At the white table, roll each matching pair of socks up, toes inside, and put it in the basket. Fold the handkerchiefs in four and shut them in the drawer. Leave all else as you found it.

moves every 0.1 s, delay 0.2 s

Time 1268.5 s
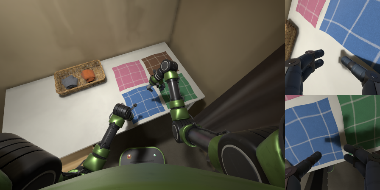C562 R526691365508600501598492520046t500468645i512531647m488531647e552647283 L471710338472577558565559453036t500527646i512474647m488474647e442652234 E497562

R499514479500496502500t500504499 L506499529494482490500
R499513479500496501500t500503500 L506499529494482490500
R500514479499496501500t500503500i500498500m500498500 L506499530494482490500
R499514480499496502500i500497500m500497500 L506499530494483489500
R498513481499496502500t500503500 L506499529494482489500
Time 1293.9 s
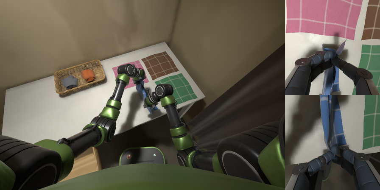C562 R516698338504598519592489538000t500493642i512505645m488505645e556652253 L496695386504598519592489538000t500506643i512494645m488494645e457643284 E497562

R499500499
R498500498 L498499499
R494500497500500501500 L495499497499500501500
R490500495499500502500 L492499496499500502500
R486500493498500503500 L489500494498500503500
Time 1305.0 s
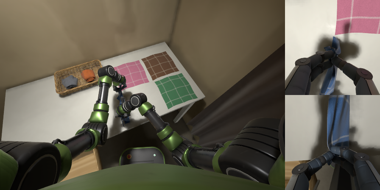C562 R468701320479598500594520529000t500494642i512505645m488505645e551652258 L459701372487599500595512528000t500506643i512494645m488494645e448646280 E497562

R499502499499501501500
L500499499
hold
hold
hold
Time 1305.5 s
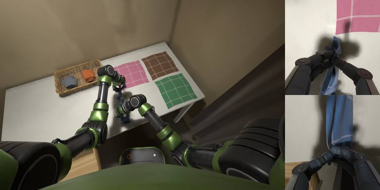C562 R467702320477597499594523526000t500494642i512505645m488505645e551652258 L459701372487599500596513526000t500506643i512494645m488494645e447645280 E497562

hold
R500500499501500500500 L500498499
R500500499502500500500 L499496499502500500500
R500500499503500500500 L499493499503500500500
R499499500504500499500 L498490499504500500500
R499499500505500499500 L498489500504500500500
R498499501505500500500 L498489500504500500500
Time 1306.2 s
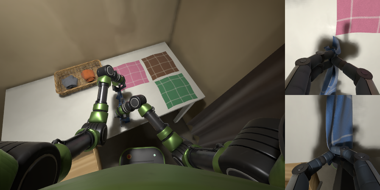C562 R467703320477597501594522526000t500494642i512505645m488505645e551652257 L458700371487599502596512526000t500506643i512494645m488494645e447646279 E497562

R499499500504500500500 L498491500
R499499500503500500500 L499494499502500500500
hold
L500498499
hold
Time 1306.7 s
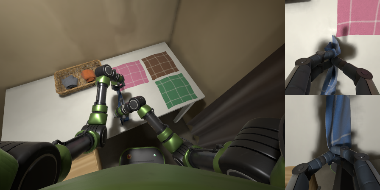C562 R466703320478597507594520528000t500494642i512505645m488505645e552652256 L458696372487599507596511527000t500506643i512494645m488494645e447647277 E497562

hold
hold
hold
hold
hold
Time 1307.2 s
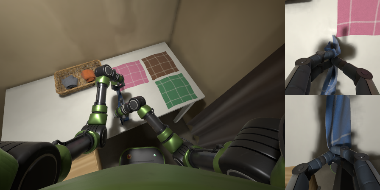C562 R466703320478597507594519528000t500494642i512505645m488505645e552652256 L457696372487599507596511527000t500506643i512494645m488494645e447647277 E497562

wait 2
L501500499
R501500500
R502501500 L503502500
R503502500499500500500 L504503501499500500500
R504504500498500500500 L506506502498500501500
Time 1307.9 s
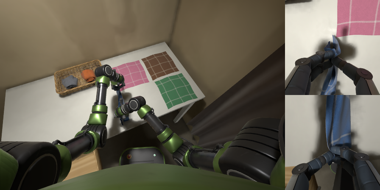C562 R466703320478597507594519528000t500494642i512505645m488505645e552652256 L458696372487599507596511527000t500506643i512494645m488494645e447647277 E497562

R505505501498500500500 L507508502498500502500
R506506502498500500500 L508509503498500502500
R507506502498500500500 L509509503498500502500
R508506502497500501500 L509509503498500502500
R509505502 L510509502499500502500
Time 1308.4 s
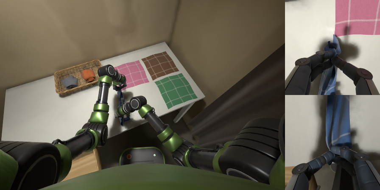C562 R468705321478597505594520527000t500494642i512505645m488505645e552652257 L460699373485599504596513526000t500506643i512494645m488494645e448646279 E497562

R509506502498500501500 L510509503499500502500
R510506502 L511508503499500502500
R510506502498501500500 L510508503499500502500
R510506502 L510508502499500502500
R510507502 L511509502499501502500
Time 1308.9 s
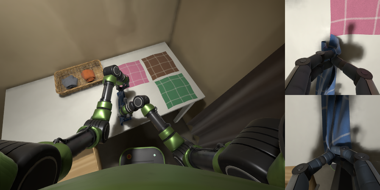C562 R472708322477597501594522526000t500494642i512505645m488505645e552652257 L464704375482598502595517526000t500506643i512494645m488494645e450644283 E497562

R510507502499500501500 L511508503499501503500
R511506503498500501500 L510508503499500503500
R511506503 L510508503498500502500
R510506503 L510508503498500502500
R509506502499501500500 L510508502
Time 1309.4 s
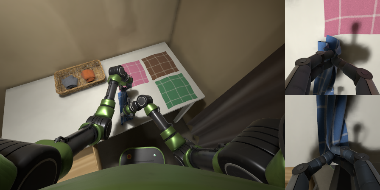C562 R476711324476597499594524525000t500494642i512505645m488505645e553652256 L469708376478598500595521525000t500506643i512494645m488494645e452642286 E497562

R508505501 L508507501499500502500
R507503501499500500500 L507505501
R504502501 L504502501
R502501500 L502501500
hold
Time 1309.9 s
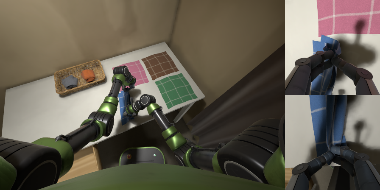C562 R480713325476597498594524524000t500494642i512505645m488505645e553652256 L472711377476597497594524524000t500506643i512494645m488494645e455640290 E497562

hold
hold
L501500499
R501500499500500501500 L502500499500501501500
R503501500499501501500 L503501500
R504503500499501501500 L505502501499501501500
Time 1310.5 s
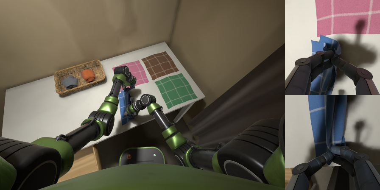C562 R480714325476597497594524524000t500494642i512505645m488505645e553652257 L473712378476597497594524524000t500506643i512494645m488494645e455640291 E497562

R505504501499501501500 L508504502499501502500
R506505501499501502500 L510506502499501503500
R508506502499502502500 L511507502498502503500
R508506502499502502500 L511507502498502503500
R508506502499502502500 L511507503
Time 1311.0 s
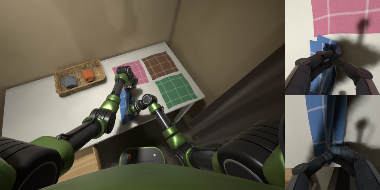C562 R482715326474596496594526523000t500494642i512505645m488505645e554652257 L476714378473596496594527523000t500506643i512494645m488494645e457638293 E497562

R508506501 L511507502499501503500
R508507501498502501500 L511507502499501503500
R508506501498502501500 L511507502499502503500
R508506502499502501500 L511507502499502502500
R508506501500502501500 L511507502499502502500
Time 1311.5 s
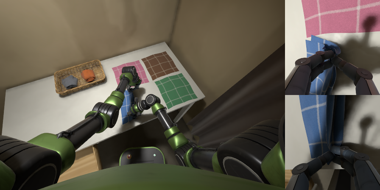C562 R486718327471596495594529519000t500494642i512505645m488505645e554652256 L480717380468595494593532520000t500506643i512494645m488494645e461634299 E497562

R508506501 L511507501499502502500
R508506501500502500500 L510507500500502502500
R507505501500502500500 L509506500500502502500
R506504501 L507505500
R504502500500501500500 L505502500500501501500
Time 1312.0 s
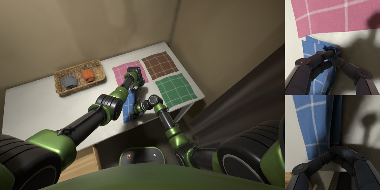C562 R489721328470595495594531516000t500494642i512505645m488505645e554652256 L485721381465593494592536516000t500506643i512494645m488494645e465627306 E497562

R502501500
hold
hold
hold
hold
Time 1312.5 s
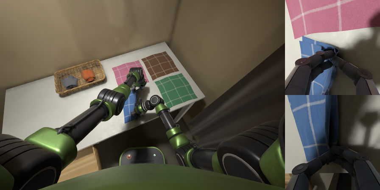C562 R491722329469595495594531515000t500494642i512505645m488505645e555652256 L487723381463593494592537515000t500506643i512494645m488494645e468623309 E497562

hold
L499499498
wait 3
R501499499t500508497i500493497m500493497 Lt500491496i500507497m500507497
R502499499t500501500i500499500m500499500 L501499499t500498499i500501499m500501499
R503499499t500494502i500506501m500506501 L502498499t500505502i500495501m500495501
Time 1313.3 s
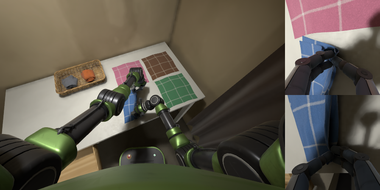C562 R491722329469595495594531515000t500494642i512505645m488505645e555652256 L487723381463593494592537515000t500506643i512494645m488494645e468623309 E497562

R504499500t500491503i500509502m500509502 L503498499t500509503i500491502m500492502
R504499500t500488503i500511502m500512502 L503498498t500512503i500489502m500489502
R505499500t500493502i500507501m500507501 L504498498t500507501i500493501m500493501
R505499500t500495500i500506500m500506500 L504498499t500506500i500494500m500494500
R506498500t500497500 L505498499
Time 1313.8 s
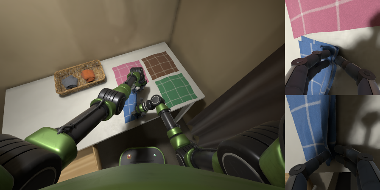C562 R493722329469595495594531515013t500484645i512514647m488514647e555652255 L488722381463593494592537515013t500516645i512485647m488486647e468622310 E497562

R507498500t500496500i500505500m500505500 L505497499t500505500i500495500m500495500
R507498500t500496500i500504500 L505497499t500505500i500496500
R506498500t500495500i500505500m500505500 L505496499t500506500i500495500m500495500
R506497500 L505496499i500496500m500496500
R507496500t500495500i500505500m500505500 L505495499t500504500i500495500m500495500
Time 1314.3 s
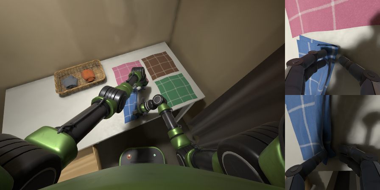C562 R495722329469595495594531515025t500478646i512520647m488520647e555652255 L491722382463593494592537515026t500522645i512479647m488479646e470620311 E497562

R507494500 L505494499
R506492500 L504491499i500498500
R505490500 L504489499
R504487500 L503486498
R503484499 L502483498
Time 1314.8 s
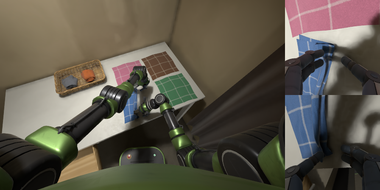C562 R498719330469595495594531515035t500473646i512526647m488526647e555652254 L493720382463593494592537515035t500527645i512474647m488474647e471620311 E497562

R502482499 L500482498
R500483499 L499482499
R499486499 L499485499
R499489500 L499488499
hold
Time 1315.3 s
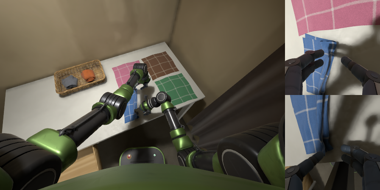C562 R500712330469595495594531515036t500473646i512526647m488526647e556652252 L494713382463593494592537515036t500527645i512474647m488474647e470626306 E497562

hold
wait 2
R498499499 L499498499500501500500
R496499499 L497498498500502500500
R491500499 L493496498501505499500
R485500500 L487494497502508499500
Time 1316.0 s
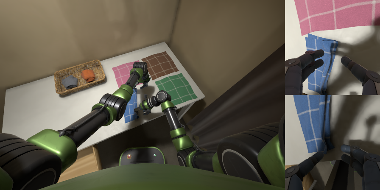C562 R499710330469595495594531515036t500473646i512526647m488526647e556652252 L494711382463593494592537514036t500527645i512474647m488474647e469627305 E497562

R477501501 L481491496504512498500
R471501502 L475490495505515498500
R467502502 L472488494505518498500
R465501502 L471488494505519498500
R467502502 L471488494505519498500
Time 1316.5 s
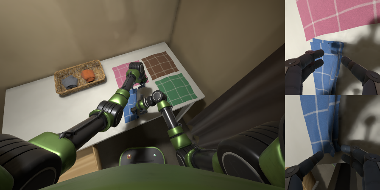C562 R492711330470595495594531515036t500473646i512526647m488526647e555652255 L488708381465594503594535503036t500527645i512474647m488474647e464634298 E497562

R470503502 L471489493505519498500
R478506501 L472491492505518498500
R485509500 L474494490505518498500
R493511499 L475497488505518498500
R499513498 L476498486505518498500
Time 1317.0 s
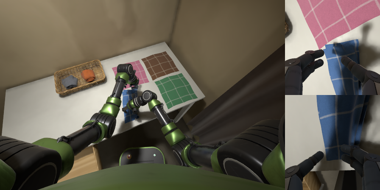C562 R478712332470595495594531515036t500473646i512526647m488526647e551652261 L475703379472594521592532478036t500527645i512474647m488474647e456642287 E497562

R502513498 L477499485505518498500
R504512499 L478500485505518498500
R505510499 L480500485505518498500
R507507500 L482501485505518498500
R509504500 L485501485505518498500
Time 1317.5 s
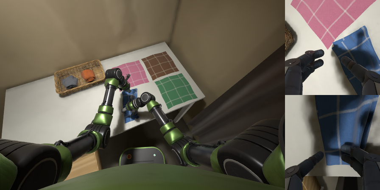C562 R477718332470595495594531515036t500473646i512526647m488526647e550651262 L465702374483592535583532455036t500527645i512474647m488474647e450647276 E497562

R510502500 L486502484505518498500
R511500500 L487502484505518498500
R511500499 L488502484505519498500
R511500499 L488502485505519497500
R511500500 L488503485505519497500
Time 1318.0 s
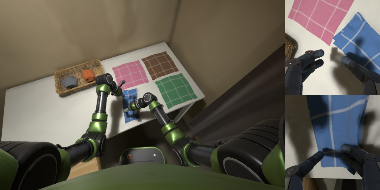C562 R481720332469595495594531515036t500473646i512526647m488526647e551652262 L458703368498589545569534436036t500527645i512474647m488474647e447650267 E497562

R511499501 L488503485506519498500
R511498500 L489503484506519498500
R511495500 L489503483506519498500
R511492500 L491503483505519498500
R510488501 L493504481505519498500
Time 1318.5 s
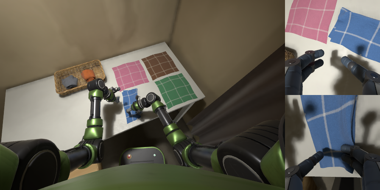C562 R486720332469595495594531515036t500473646i512526647m488526647e553652260 L453704361516585550548538421036t500527645i512474647m488474647e445651261 E497562

R509484501 L494504481505519498500
R509482501 L494504480505518498500
R508481501 L495504481505518498500
R507483501 L497503483504515498500
R505486501 L498502487503512498500
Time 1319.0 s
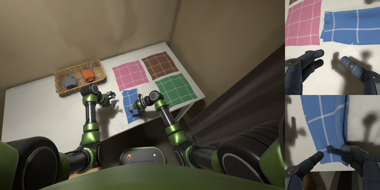C562 R490715333469595495594531515036t500473646i512526647m488526647e554652259 L450706353534580550525543413036t500527645i512474647m488474647e444652256 E497562

R504491500 L499502491502508499500
L499501495
R501498499
hold
hold
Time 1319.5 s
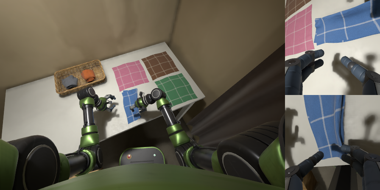C562 R492710334470595495594531515036t500473646i512526647m488526647e554652258 L449707348545576546511547412036t500527645i512474647m488474647e444652254 E497562

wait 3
L501500499
hold
hold
L501499499
R501499500501499500500
R502499502503495500500 L502500500
R504498504505492500500 L503500500499500500500
R506498506507488501500 L504500500498499500500
R507498508509485501500 L505500500498498500500
